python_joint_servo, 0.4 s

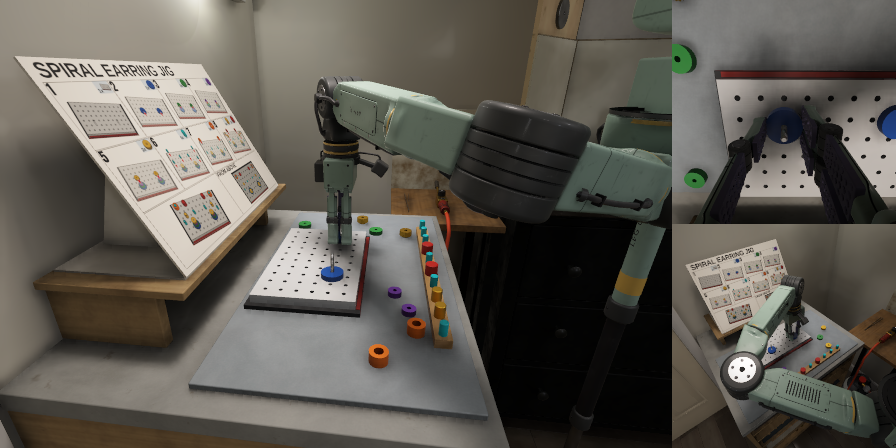R joints -47 102 81 107 76 95 118, 689 -65 61, 0 0 -100, -1 100 0, 34. Torso joints 619. Base. Camera 601 588 345, 14 -91 -38, -99 -14 -1
arm.servo_j([-0.827, 1.786, 1.415, 1.876, 1.319, 1.651, 2.059])
arm.gripper.move(0.034)
torso.move(0.619)
base.move(0.000, 0.000, 0.000)

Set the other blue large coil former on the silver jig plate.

arm.servo_j([-0.827, 1.772, 1.433, 1.884, 1.337, 1.637, 2.056])
arm.gripper.move(0.047)
